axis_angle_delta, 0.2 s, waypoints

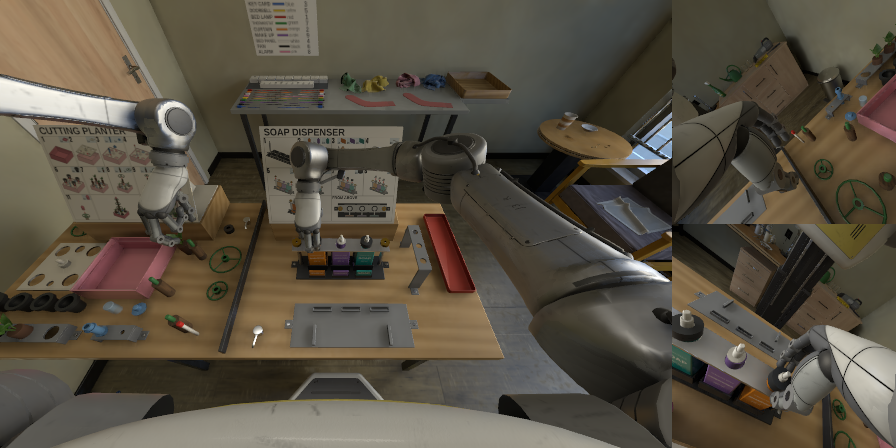R 520 64 148, 0 0 -100, -100 5 0, 38, tips 14 23 134, 26 77 136, 7 77 135, -11 46 60. L 466 370 272, 0 0 -100, 97 -22 0, 50, tips 13 -17 134, 25 -84 136, 6 -84 135, -11 -43 71. Base. Head 0 50. Camera 134 3 685, 64 0 -77, 0 -100 0

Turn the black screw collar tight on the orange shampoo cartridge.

right position: 0.0 -0.1 0.1; rotation: -0.02 -0.01 1.00 27.0; gripper: 4.0; thumb: 0.0 -0.1 0.0; index: 0.0 0.1 0.0; middle: 0.0 0.0 0.0; ring: 0.0 -0.2 0.5
left position: 0.0 0.0 0.0; rotation: 0.68 -0.07 -0.73 0.1; gripper: 5.1; thumb: 0.0 0.0 0.0; index: 0.0 0.0 0.0; middle: 0.0 0.0 0.0; ring: 0.0 0.0 -0.1
base: 0.0 0.0 0.0
head: 0.1 0.0
